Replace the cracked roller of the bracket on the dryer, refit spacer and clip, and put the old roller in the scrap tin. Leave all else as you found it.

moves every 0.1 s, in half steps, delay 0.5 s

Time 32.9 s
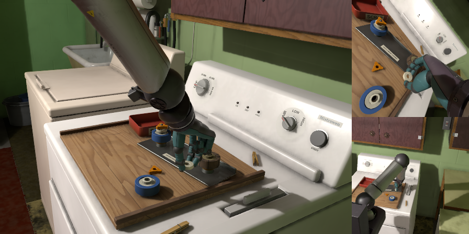C521 R510596415500600500559500581024t515526624i524565625m507565625r490541558l478541552e459477350

hold
hold
Rt500509498i499495499m500496499r500501499l500501499
R498498499t500503500i500498500m500499500r500501500l500501500
Rt500499500i500501500m500501500r500499500l500500501
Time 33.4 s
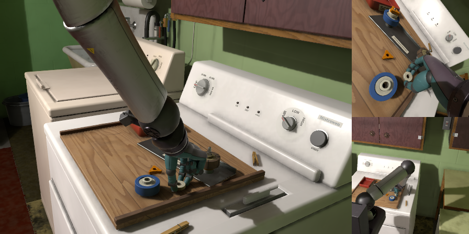C521 R508604413500600500555500584024t515526624i524565625m507565625r490542556l478541552e462485345

R498496499t500497500i500503500m500503500r500499500l500499501
R498488499t500495500i500505500m500505500
R498474499t500483499i500517499m500518499r500500503l500500502
R503446504t500481500i500521500m500521500r500499504l501498505
R509424512t500486500i500516500r500499508e467426543
R528410532l500500503
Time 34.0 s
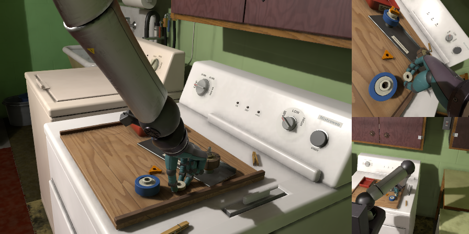C521 R508604413500600500555500584028t515524625i524567626m507566626r490542556l478541552e462484345

R547412552l500500502
R566432569r500500502
R575456579l501499502
R570486576
R557508562
